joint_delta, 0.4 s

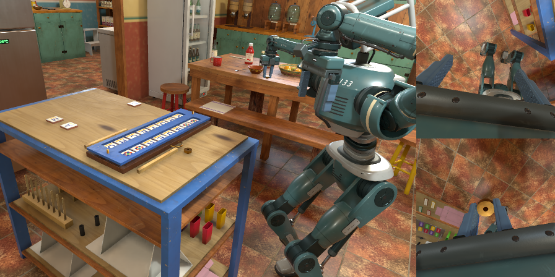R joints 78 122 -80 52 -85 94 -155, -7 -789 108, 1 0 -100, -100 8 -1, 27. L joints 153 49 -119 107 -47 100 -128, 349 228 310, 0 0 -100, 0 -100 0, 110. Torso joints 335. Base. Camera 842 924 557, -25 -86 -43, -97 25 7

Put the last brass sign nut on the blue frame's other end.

R499499501500500500501490 L499500500499500499499500 B541562384
